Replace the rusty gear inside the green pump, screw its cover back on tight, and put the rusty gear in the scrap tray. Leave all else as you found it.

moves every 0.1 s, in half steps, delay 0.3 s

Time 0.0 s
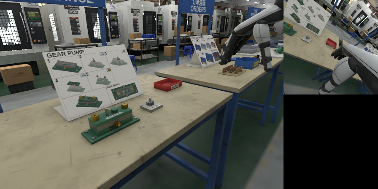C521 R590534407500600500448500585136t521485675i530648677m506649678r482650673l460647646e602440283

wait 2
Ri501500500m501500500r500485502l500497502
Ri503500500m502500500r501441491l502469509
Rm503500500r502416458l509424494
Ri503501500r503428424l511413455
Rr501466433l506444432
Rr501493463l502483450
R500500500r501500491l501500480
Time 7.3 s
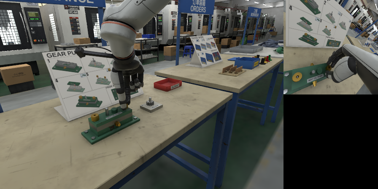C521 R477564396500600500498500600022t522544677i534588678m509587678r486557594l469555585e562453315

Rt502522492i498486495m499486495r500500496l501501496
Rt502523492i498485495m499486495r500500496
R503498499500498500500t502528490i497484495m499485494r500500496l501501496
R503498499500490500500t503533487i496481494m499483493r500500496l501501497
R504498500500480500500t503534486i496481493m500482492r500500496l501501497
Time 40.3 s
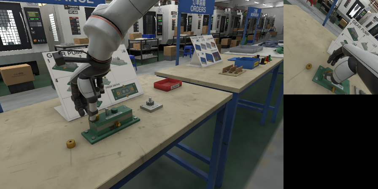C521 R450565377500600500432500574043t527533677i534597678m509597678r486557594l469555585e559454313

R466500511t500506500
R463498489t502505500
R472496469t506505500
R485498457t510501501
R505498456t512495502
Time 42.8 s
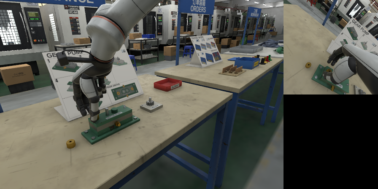C521 R451565377500600500432500573042t529534677i534597678m509597678r486557594l469555585e559454313

Rt497504499
Rt498505499
Rt499506499
R505498504t500507499
R510496520t500508499
R512496536t500508499
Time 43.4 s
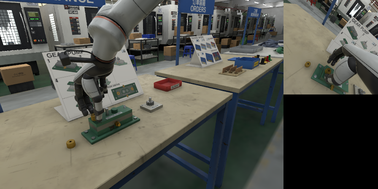C521 R452565377500600500432500574045t519531677i534597678m509597678r486557594l469555585e559454314

R495496540t501509499
R477498531t502509499
R464500510t504506499
R463498489
R472496469t504499500
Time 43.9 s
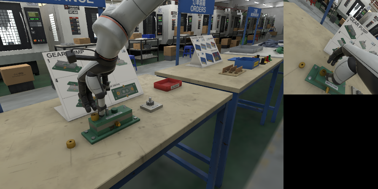C521 R452565384501600500432501573039t518536676i534597678m509597678r486557594l469555585e559455316

R486498458t504496501
R508500460t503493502
R527500471t501492502
R541500488t499490502
R543500507t497491501
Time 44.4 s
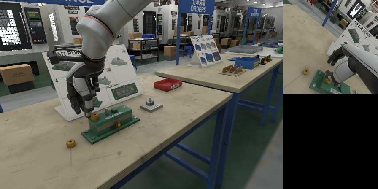C521 R444565379500600500432500573032t523544675i534597678m509597678r486557594l469555585e554458316

R536500528t493492501
R523498541t491497500
R500498542t492504499
R478498532t496507499
R465498508t499507499
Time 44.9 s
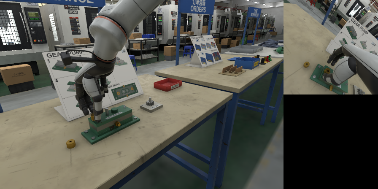C521 R453565380500600500432500574049t525527678i534597678m509597678r486557594l469555585e559454314

R463496489t502507499
R472496471t504505500
R484498459t510503501
R503498455t513497502
R526500464t510491502
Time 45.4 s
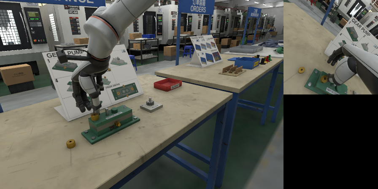C521 R446565384501600500432501573039t510537675i534597678m509597678r486557594l469555585e555458318

R543502485t504488502
R546500506t499488502
R537500529t496492501
R523500541t492496500
R499500539t491503499
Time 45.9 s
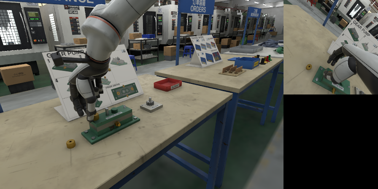C521 R449565377500600500432500573038t530537676i534597678m509597678r486557594l469555585e557455314

R479498530t493508499
R466496511t497511499
R461496493t502511499
R467496471t507510499
R483498457t510505500
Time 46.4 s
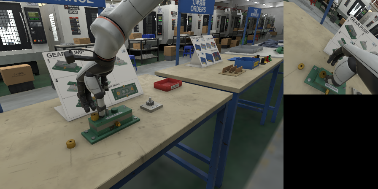C521 R450565385501600499432501573049t516527677i534597678m509597678r486557594l469555585e557456317

R506498454t512498502
R528500464t507493502
R541500488t502492502
R542498504t499493501
R530498507500502500500t496495501
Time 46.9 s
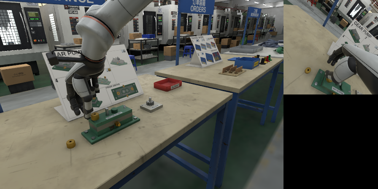C521 R445565377500600500432500573033t525543676i534597678m509597678r486557594l469555585e555457315

R517500501500504500500t494499500
R510500493502508501500t495501500
R511498490502512501500t496502499
R512496488502514501500t498502499
R511498490502514501500
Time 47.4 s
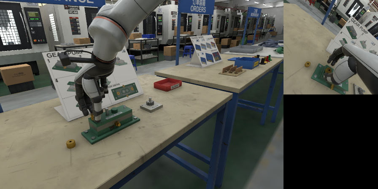C521 R452565377500600500434500575043t524533677i534597678m509597678r486557594l469555585e560454313

R508498493502510501500t500501500
R506498496
R504498497500502500500
hold
hold
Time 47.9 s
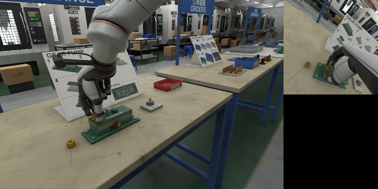C521 R454565375498600502443498582041t521535677i534597678m509597678r486557594l469555585e561452311

Rt500503500i499497500m500497500
Rt500505500i499496500m500495500
Rt500505500i500496500
Rt500505500i500496500m500495500
Rt500504500i500496500m500495500
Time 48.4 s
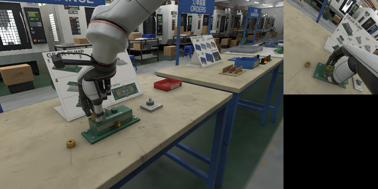C521 R454565375499600502443498582038t521537677i534595678m509596678r486557594l469555585e561452311

Rt500504500i500496500m500495500
Rt500504500i500496500m500495500
Rt500504500i500496500m500495500
Rt500504500i500496500m500495500
Rt500499500i500496500m499500500
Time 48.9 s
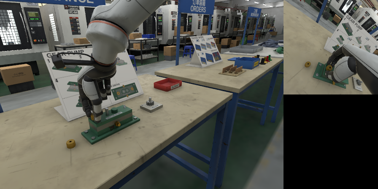C521 R454565375499600502443498582023t521544677i534589678m509588678r486557594l469555585e561452311

Ri500495500m500501499
Rt500506499i500499500m500497499
Rt501514497i499497499m500493498r500501497l501501497
Rt501513497i499497498r500500496l501501496
Rt501513496i499494497m499493497r500500496
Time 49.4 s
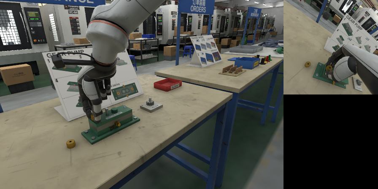C521 R454565375499600502443498582020t521544677i534584678m509586678r486557594l469555585e561452310

Rt501513496m499492497r500500496l501501496
Rr500500496
R503496499t500513496r500500496l501501497
Rm500493497r500501496l500501497
R503498499500498500500
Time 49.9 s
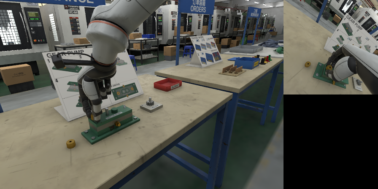C521 R454565375499600502443498582016t522547677i534585677m508585678r486557588l470557580e561452311

R503498499500494500500i499494499r500501496l500501497
R503496499500488500500
R503496499500478500500r499501497l500501497
R504498500499470502500m500492497r499502498
R504498500499466502500t500515495i498493497m500491496r499502498l500501498
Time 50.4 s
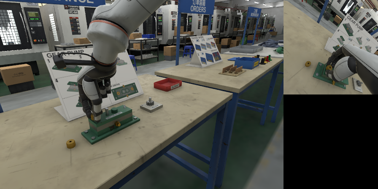C521 R454565375499600502440498580016t522547676i534585678m509585678r486558583l470558575e561452311

R503498499499466502500t501518495i498491497m500490496
R503498499499470502500r500502499
R504496502499472502500
R504496500499472502500i499492497
R503494499497472501500
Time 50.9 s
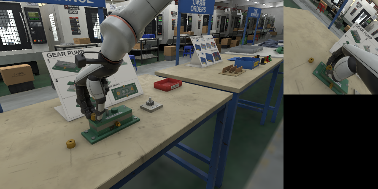C521 R454565375499600502420498560016t522547676i534584678m509585678r486560580l469560572e563451313

R502490501497472501500
R502486501499474502500
R503484499499478502500
R501482498497484501500
R502482501497492501500
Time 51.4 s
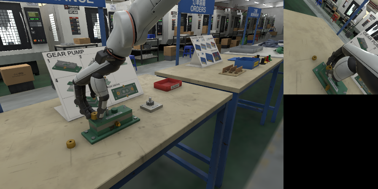C521 R455564375498600502407498536016t522548677i534584677m509585678r486561580l469560572e564452316

R502486501
R503492499
hold
hold
R500496496
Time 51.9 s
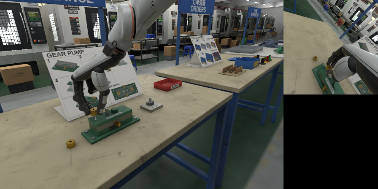C521 R454560375498600501404497527016t522548677i534584677m509585678r486561580l469560572e565452317

R494494489500504500500i498493498m499489495
R483492479500510500500
R473494472500514500500
R462496463501518498500
R456496457501522498500
R453496454502522501500
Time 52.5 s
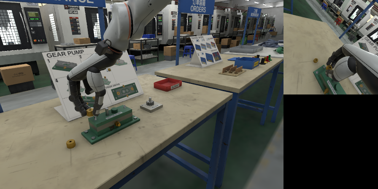C521 R451560372498600500405498532016t522548677i534585678m509584678r486561580l469560572e565452316

R452496451502524501500
R448500447501526498500
R443502442501526498500
R444514445500526500500
R447528449502526501500
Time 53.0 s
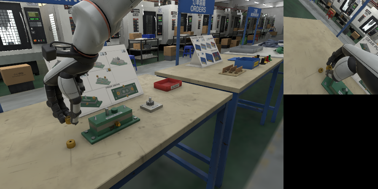C521 R438560360499600500414499551016t522548677i534585678m509584678r486561580l469560572e558454311

R456546457502522501500t500518494
R466556464500518500500
R481558475500512500500
R488550483502508501500
R497538492
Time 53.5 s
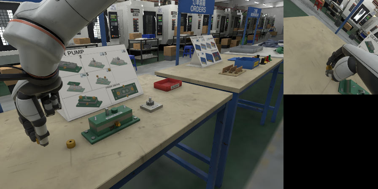C521 R424568346500600500429500570016t522548677i534585678m509584678r486561580l469560572e545462305

R501526498
R502512501
R503504499
hold
hold
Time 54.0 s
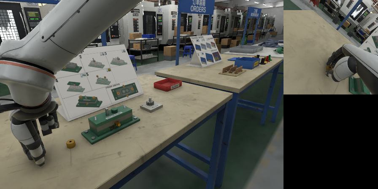C521 R421580344500600500432500574016t522548676i534585678m509584678r486561580l469560572e538469304

hold
Rt499510497i499496498m500494497
Rt500501500i500499500m500499500
Rt500499500i500501500m500501500
Rt500498500i500501500m500501500
Rt500498500i500502500m500502500
Rt500497500i500503500m500502500
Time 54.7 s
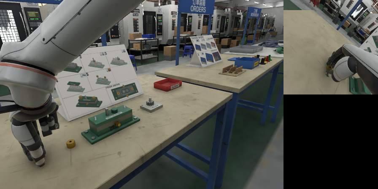C521 R421580344500600500432500574017t522548676i534586678m509585678r486561580l469560572e537469304

Rt500495500i500504500m500504500
Rt500495500i500504500
Rt500495500i500504500m500504499
Rt500496500
Rm500501500
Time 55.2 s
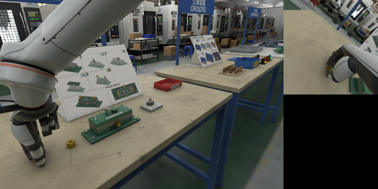C521 R421580344500600500432500574023t522545676i534589678m509588678r486561580l469560572e538469304

Rt500499500r500496511l501496509
Rt500505500i500499500m500499500r500496513l501496512
Rt501512498i499495499m500495498r500498508l501498507
Rt501519495i499492498m500492497r500501497l500501498
R502496501t501513496i499495498m500496498r500500497l501500497
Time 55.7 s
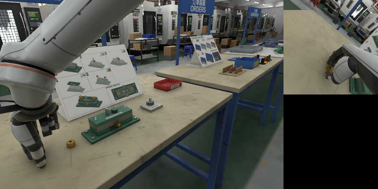C521 R421580344500600500432500574031t522540676i534592678m509592678r486560581l469559574e538469304

R502488501t500494500i500507500m500508500r500499500l501500500
R504474502t499477502i500519501m500520501r500500503l501498504
R508452506t499470503i501523502m500523502r500500503
R517432515i501517501r500500503l500500503
R530418525r500500503l500500502
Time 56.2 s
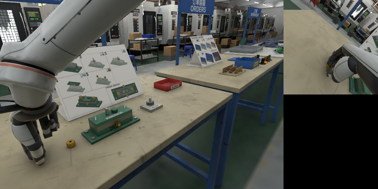C521 R421580344500600500432500574019t522550674i533590677m509590676r486558588l470556579e538469304

R544420538r500500503
R559434554l500500501
R572458567
R583478577500500500500
R590492582
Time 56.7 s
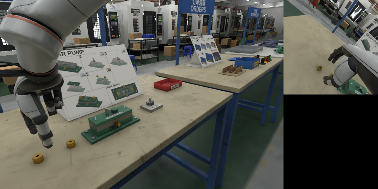C521 R427562349499600501432499574071t521520677i534613678m509613678r486558593l470555584e547460305

R592498583
R588500581
R583504577
R570508564502500501500
R549510543
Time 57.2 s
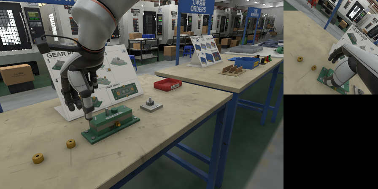C521 R449557370499600501432499573072t521520677i534613678m509613678r486557594l470555584e562451309

R531508523
R515504511
hold
hold
hold
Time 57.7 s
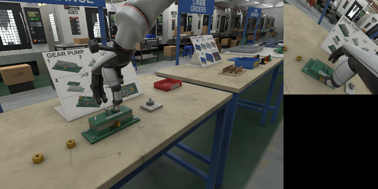C521 R465559385498600501432498573072t521520677i534613678m509613678r486557594l470555584e569449313

hold
hold
hold
R503504499t500503500i499499500m500499500
R503512499t501511499i499495500m500495499r500500498l501501498
R503524499t500504500i500498500m500498500r499500500l501500500
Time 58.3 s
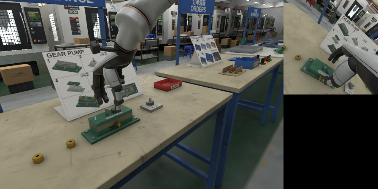C521 R466560385499600501432498573072t521520677i534613678m509613678r486557594l470555584e569449313

R501530498t501512498i500493499m500493499r500500497l500500498
R501530498t499495500i500501500m500501500r500500501l500500501
R503524499t500501500i500498500m500498500l500500501
R504516500t499501501i500496501m500496501
R503506499t500504500i500495500m500496500
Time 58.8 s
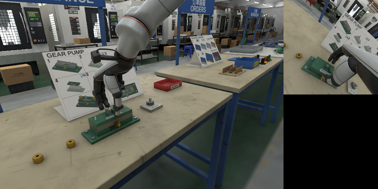C521 R465566385499600501432499573057t522530676i534608678m509607678r486557592l470555583e567450314

R503500499t500504500i500495500m500495500
Rt500504499m500498499
Rt501514497i499493498m500493498r500500497l500501497
Rt502523495i499488498m500489497r500500496l501501496
R503498499t502525495i499487498m500488497r500500496
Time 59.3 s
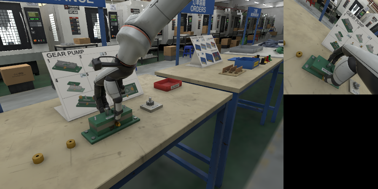C521 R465569385499600501432498573055t521529677i534605678m509605678r486558594l470555585e566451315

Ri499487498r500500496l501501496
Rt502525495r500500496
Rr500500496l501501497
Rr500501496l500501497
R503496499
R503492499r499501496l500501497
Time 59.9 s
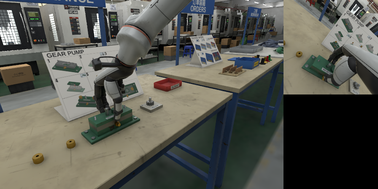C521 R465569385499600501432498573052t521530676i534604678m509604678r486558588l470557579e566451315

R503484499
R503474499r499501497l500501497
R503466499
R503460499r500502498
R502454501
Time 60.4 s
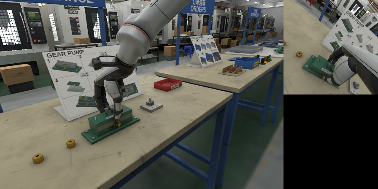C521 R466568385499600501432498573052t521530676i534604678m509604678r486558582l470559574e566451315

R499454497
R492462489
R481470480
R461476464
R448484447
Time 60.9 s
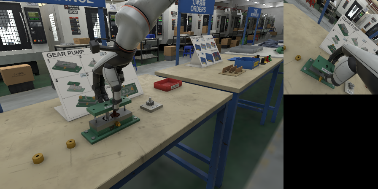C521 R465558385499600502432498573052t522531677i534604678m509604678r486560580l469559573e570448312

R437492435
R432496433
R432502433
R435506436
R438520438
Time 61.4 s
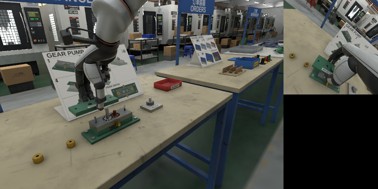C521 R453554374499600501432498573052t521531677i534604678m509604678r486560580l469559573e565450310

R448534447
R457548455
R466554464
R478556476
R489552486
